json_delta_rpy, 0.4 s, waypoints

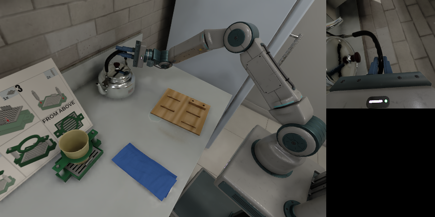R 824 149 200, 69 72 8, 3 -14 99, 14. Camera 228 601 646, 37 -58 -73, -73 -67 16

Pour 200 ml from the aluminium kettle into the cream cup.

{"arm": {"position": {"x": -0.9, "y": -0.1, "z": 14.7}, "rotation": {"roll": 0.5, "pitch": 0.0, "yaw": -0.1}, "grip": 0.01}}
